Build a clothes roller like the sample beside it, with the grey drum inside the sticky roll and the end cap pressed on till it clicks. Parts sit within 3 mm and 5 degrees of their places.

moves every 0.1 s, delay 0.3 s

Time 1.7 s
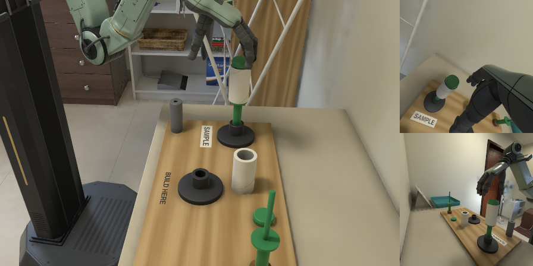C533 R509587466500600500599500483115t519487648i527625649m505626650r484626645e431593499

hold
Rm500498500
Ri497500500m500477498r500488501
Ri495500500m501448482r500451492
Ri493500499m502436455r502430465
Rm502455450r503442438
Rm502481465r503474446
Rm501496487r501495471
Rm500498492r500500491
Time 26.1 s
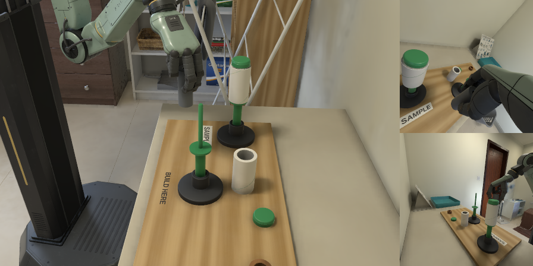C533 R489597454500600501550500413028t520533649i530581650m508580650r487552568e418597509

R511468462500490500500
R510471463500490500500
R509476465500491500500
R508485471500492500500
R506494479499494499500
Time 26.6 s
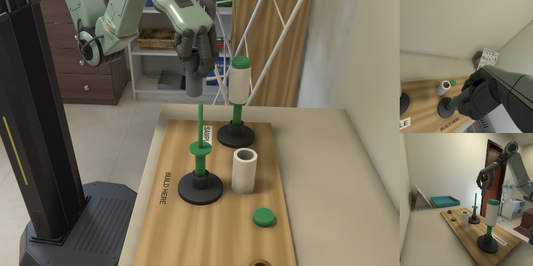C533 R496577432500600500567500426028t520533649i530581650m508580650r487552568e435588487

R503503489499497499500t499512497m500494498
R501508497
R500507501
R500505501
hold
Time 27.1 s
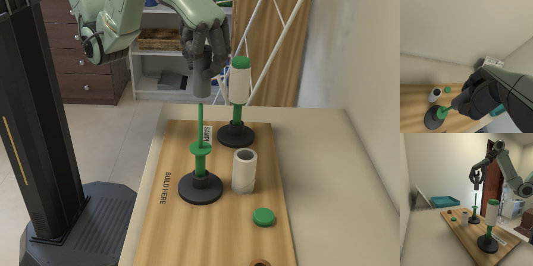C533 R498574422500600500574500433028t520533649i530581650m508580650r487552568e437584479

R500501500
hold
hold
hold
R499502501
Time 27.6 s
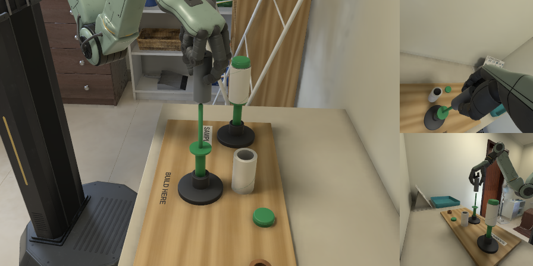C533 R498576422500600500574500433028t519533649i530581650m508580650r487552568e436585480

R498504501
R497505501500500499500
R497504501
R499504500
R500504500
R500504500
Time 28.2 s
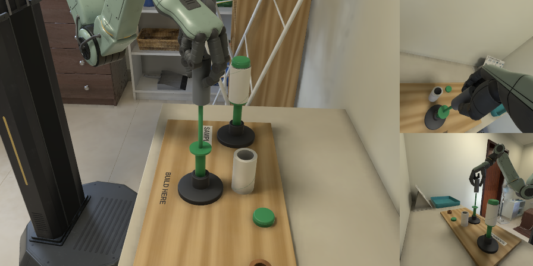C533 R497578422501600500574499433028t519533649i530581650m508580650r487552568e434586482

R500503500
R500503500
R500503500
R500504500
hold
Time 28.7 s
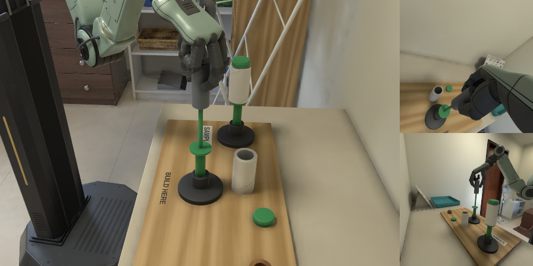C533 R497581422501600500574499433028t519533649i530581650m508580650r487552568e433587483

R500501501
hold
hold
R500501500
R500505500
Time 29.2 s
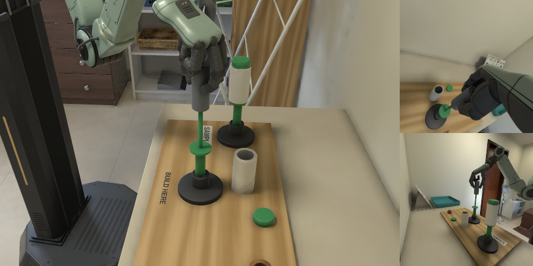C533 R497582422501600500574499433028t519533649i530581650m508580650r487552568e433588483

R500510500
R500519500t501511497m500493497
R499527500
R499532501
R500534501
R500532501
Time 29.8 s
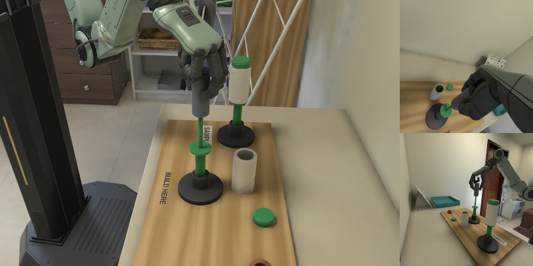C533 R497588422501600500574499433028t519533649i530581650m508580650r487552568e429590487

R500527500
R500520500
R500512500t501509498i500496499m500495499
R500506500t500503500i500499500m500498500
Rt500499500i500501500m500501500
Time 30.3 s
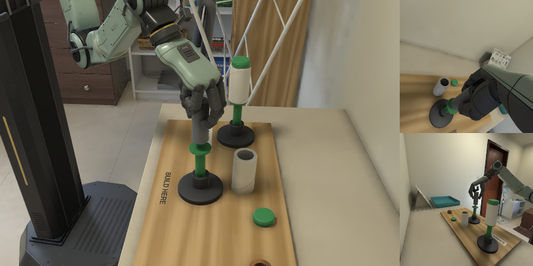C533 R497605422501600500574500433028t520533648i530581650m508580649r487552568e423594494

R500501500
Ri500501500
Rt500499500i500501500m500501500
Rt500497500i500503500m500503500
Rt500492500i500507500m500508500r500498503
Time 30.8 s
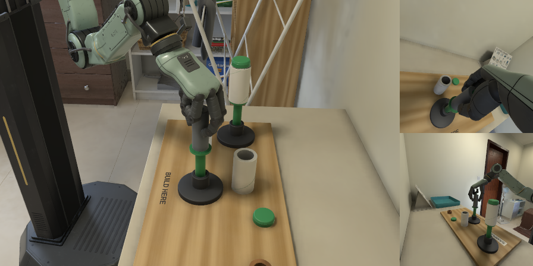C533 R497608422501600500574499433032t520531649i531582650m508582650r487552568e423594495

Rt500493500i500506500m500506500r500497507
Ri500503500r500497508
R500498500t500499500r500499507
R500492500t500497500i500503500m500503500r500500505
R500484500t500494500i500506500m500507500r500500503
R500471500t500491500i500509500m500509500
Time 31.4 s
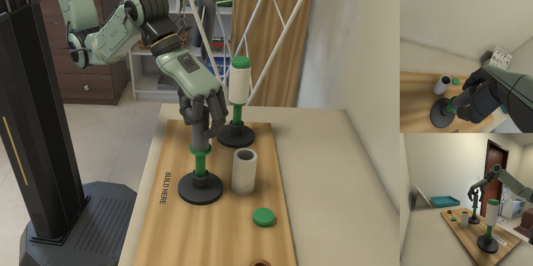C533 R497608422501600500574499433046t520524649i531589650m508588650r487549575e423594495

R500461500i500506500r500500501
R504462500500502500500
R509471501500505500500t500499500
R518487501500510501500
R526502502500515501500
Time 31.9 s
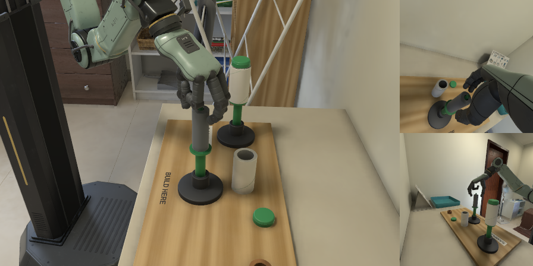C533 R497593422501600499573499432063t519515649i531597650m509598650r487549579e429591489

R529513502500517500500
R530520502500517500500
R529528502500517500500
R528535502500517500500
R525541501500515500500
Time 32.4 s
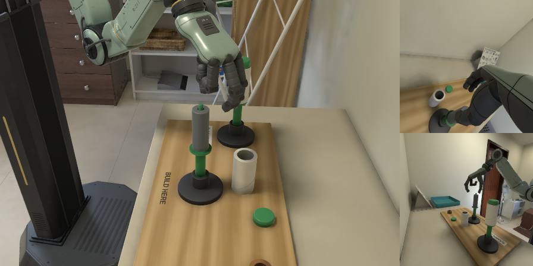C533 R509592423500600500555500416064t519514649i531597650m508598650r487549579e438588490

R520544501499512500500
R512540501499507500500
R506532501500504499500
R502522501
R500514500
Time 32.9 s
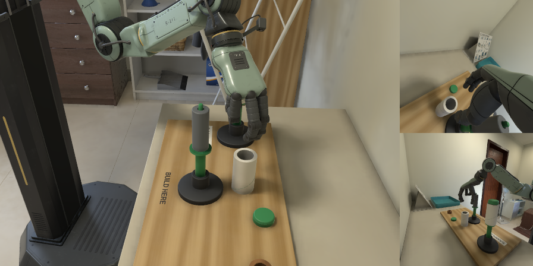C533 R523613424499600500530500405064t519515649i531597650m509598650r487549579e442587494

hold
R500502500
hold
hold
R500505500t500502500i500498500m500498500
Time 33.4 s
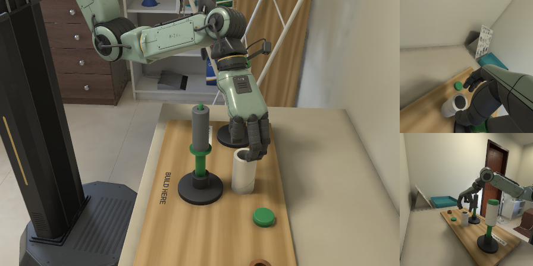C533 R524621424500600500528500404064t519515649i531597650m509598650r487549579e441588495

R500512500i500499500m500499500
R499521500t500506500i500497500m500498500r500500499
R499528500t500503500m500498500r500499500
R499528501t500504500i500495500m500495500
R500523501t500504500i500495500m500495500r500500501
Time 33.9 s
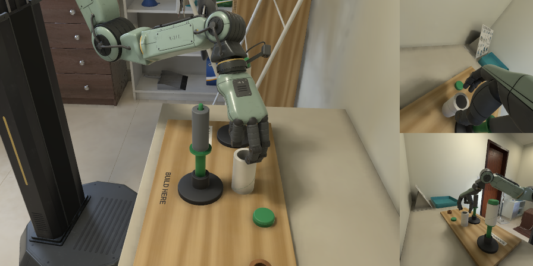C533 R524625424500600500528500404061t519516649i531596650m508597650r487549579e440589495

R500515500i500495500m500495500
R500509500t500504500i500495500m500495500
Rt500499500i500499500m500495500
Rt500501500i500499500m499500500
Rt500505499i500498499m500500499r500500499
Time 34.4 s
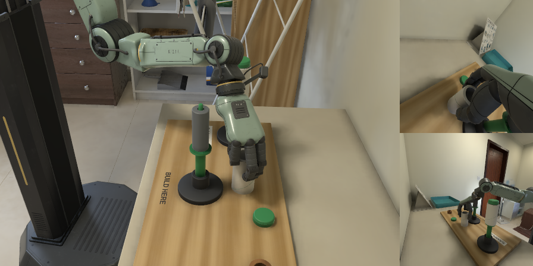C533 R524637424500600500528500404050t519522649i531590650m508591650r487548580e438590496

R500501500t501510498i500496499m500498499r500500496
Rm500496499
Rt501508499i499495499r500500496
R500499500r500500497
R500493500i499495500r500500497
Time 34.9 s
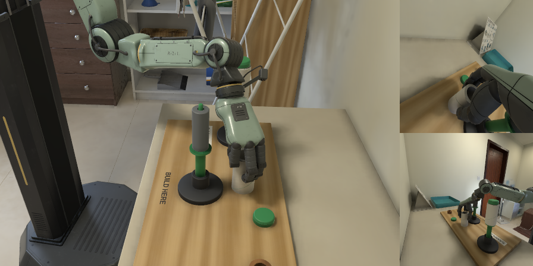C533 R524638424500600500528500404046t520523648i531589650m508589649r487549577e438590497

R499484500r500500497
R497470500500498500500r500501497
R493459499500496500500
R490452499500493500500r500501497
R486449499500491501500
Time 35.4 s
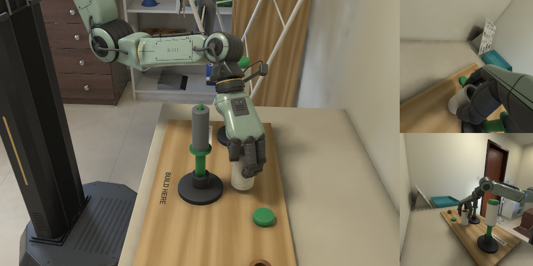C533 R523631424500600500529500404045t520523648i530588650m508588649r487549572e438590496

R484449498500490501500
R482450498500489500500r500501498
R480451498501488500500
R479451498501487501500
R478451498501486501500
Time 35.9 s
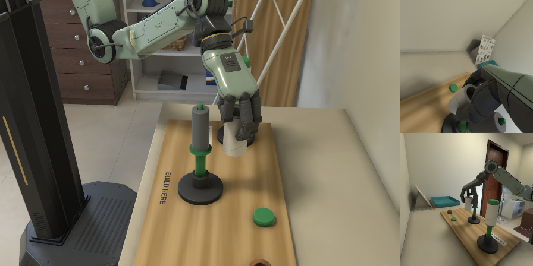C533 R515604423500600499545499410045t520523648i530588650m508588649r487550569e437589493

R477452498500486501500
R477457498500486500500
R477465498501486500500
R483484498501490501500
R490501499501494501500
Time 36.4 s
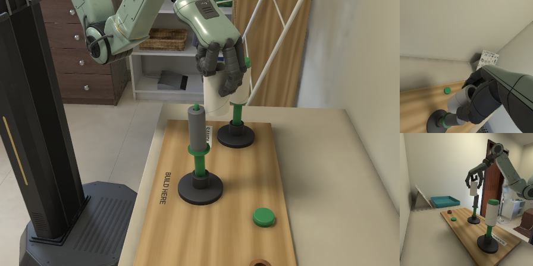C533 R503578422501600499566499425045t520524648i530588650m508588649r487551567e439585483

R496509500
R499510500500499500500
R499509500
R499506500
hold
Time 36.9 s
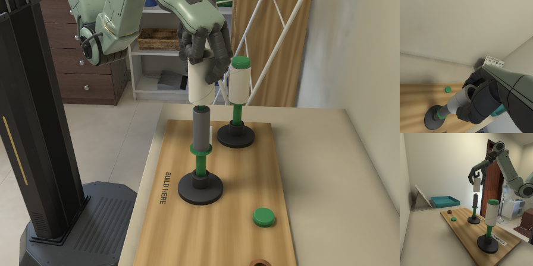C533 R498577422500600500574500433045t520524648i530588650m508588649r487551567e436585480

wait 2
R500501500t499507499r500501500
R500503501498500500500
R500505502497500501500
R500505502497500501500
R500504501498500500500
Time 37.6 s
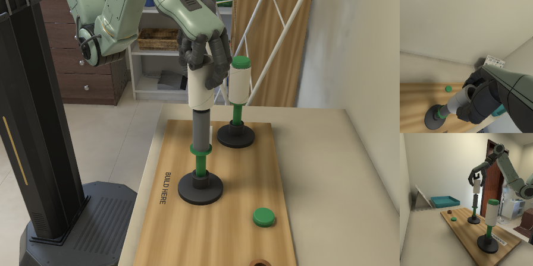C533 R498579422500600499574499433045t519524648i530588650m508588649r487552567e435586482

R500504501
R500503500
R500503500
R500503500
R500504500
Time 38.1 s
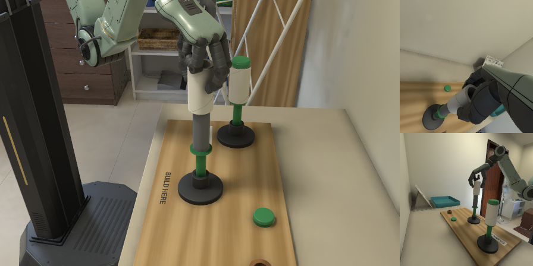C533 R498581422499600496574498433045t519524648i530588650m508588649r487552567e433588484

R500504500
R500503500t501507500
hold
hold
R500500501t501509499i500494499m500495500
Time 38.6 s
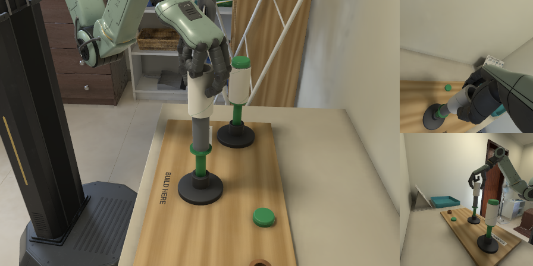C533 R498584422499600496574498433045t519523648i530588650m508588649r487552567e432589485

hold
hold
hold
R500504500
R500509500
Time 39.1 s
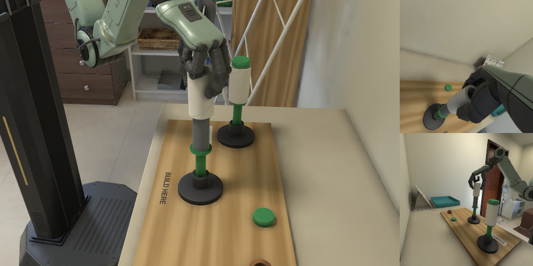C533 R498584422499600496574498433045t519524649i531587650m508587650r487552567e432589486

R500517500
R500524500
R499529500
R499531501
R500528501
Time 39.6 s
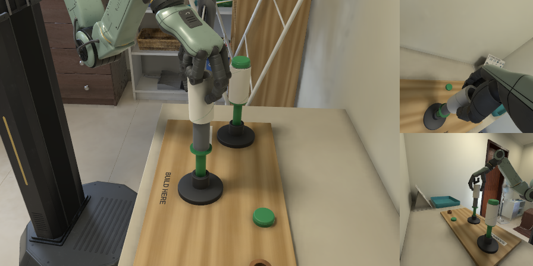C533 R498591422499600496574498433044t519523649i531587650m508587650r487552567e429591489

R500523500
R500517500
R500510500t501507499i499496499m500497499
R500506500t500502500i500499500m500499500
R500503500t500499500i500501500m500501500
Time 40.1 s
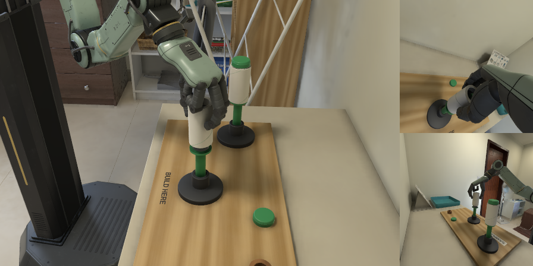C533 R498604422499600496574498433044t519523649i531587650m508587650r487552567e424594495

hold
Rt500499500i500501500m500501500
Ri500501500m500501500
Rt500497500i500503500m500503500
Rt500494500i500507500m500506500r500499503
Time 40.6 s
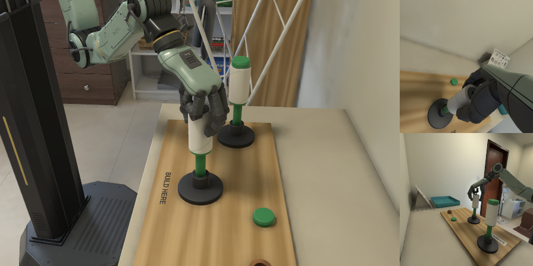C533 R498606422499600496574498433048t519522649i531589650m508589650r487552567e423594496

Rt500493500i500507500m500507500r500499506
Rt501496500r500499506
Rt501499500r500499507
Rt500503500i500499500m500499500r500498507
R500494500t500505500
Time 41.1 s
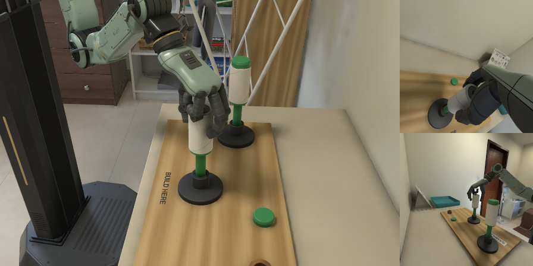C533 R498607422499600496574498433062t519515649i531597650m508597650r487550573e423594496

R500487500t500501500i500499500
R500476500t500500499i500499500
R500464500
R504461500500501500500
R508466500500503500500
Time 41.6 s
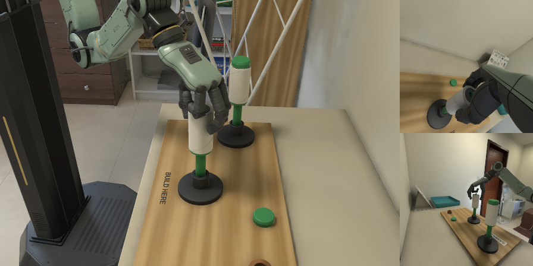C533 R498601422499600496574498433059t519518649i531596650m508595650r487549580e425593494

R518480498501508500500
R528495496501513500500
R533507494501516500500
R533514491500517500500
R531521488500517500500
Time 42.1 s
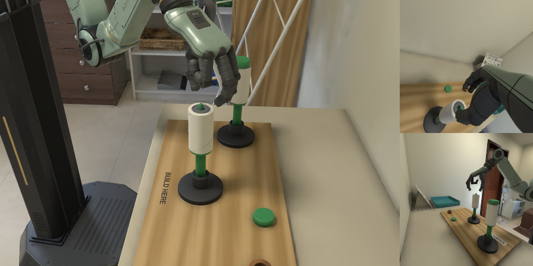C533 R505587421499600497565498424059t519517648i531595650m508595650r487549580e436588487

R528526485500517499500
R526530481500517499500
R524535478500517499500
R521539477500516499500
R517542477500514499500
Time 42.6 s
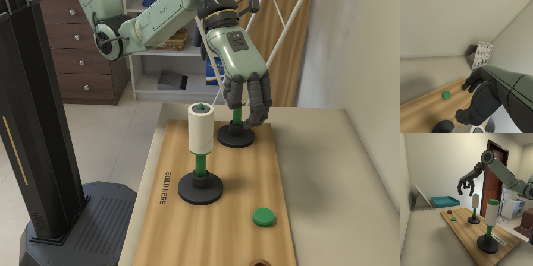C533 R522599414498600499537500407059t519517648i531595650m508595650r487549580e447583486

R513544478499512499500
R509545480499511499500
R507545483499509499500
R505547486499507499500
R503543490500505499500
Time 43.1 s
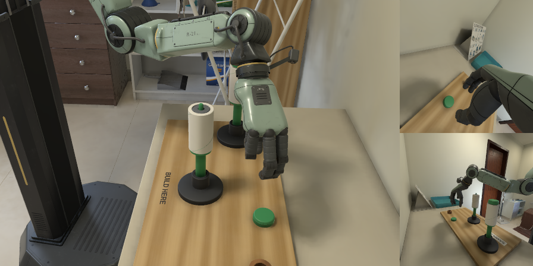C533 R531624401499600500510500401059t519517648i531595650m508595650r487549580e454576481

R501535494
R499525497499501499500
R499517499
R499509500
hold
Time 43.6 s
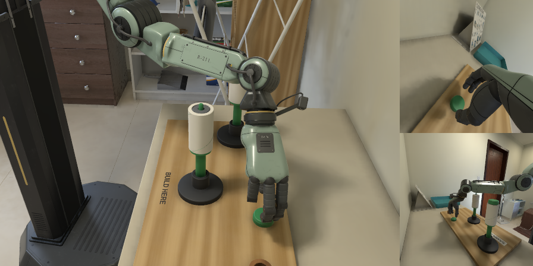C533 R533642397499600500504500400059t519517648i531595650m508595650r487549580e459571477

R499501500
hold
Ri500499500m500499500
R500504500t500501501
R500509500t500506500i499496499m500496499r500500499
R500510500t500501501i500498500m500498500r500499500
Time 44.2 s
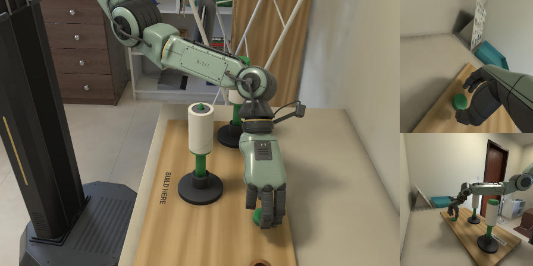C533 R533644397500600500504500400058t519517648i531595650m508595650r487549580e459571477

R501509500t500504500i500497500m500497500r500500499
R501507500t500508499i500495500m500495499r500500497
R500505500t500503500i500497500m500497500r500500501
R500503500t500504500i500495500m500495500
Rt500498500i500495500r500500502
